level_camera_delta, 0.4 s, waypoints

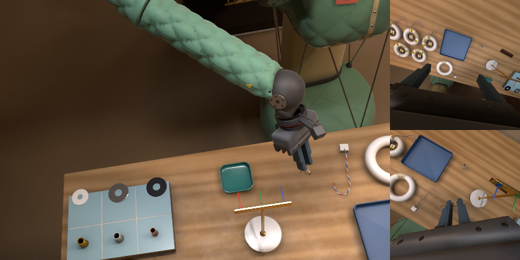R 128 998 453, 22 88 -42, -67 -17 -72, 13. L 383 790 342, 0 100 0, -98 0 -18, 110. Camera 2025, -12 87 49, 99 13 0

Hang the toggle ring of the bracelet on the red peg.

R413484481485544480497 L500500500500500500500
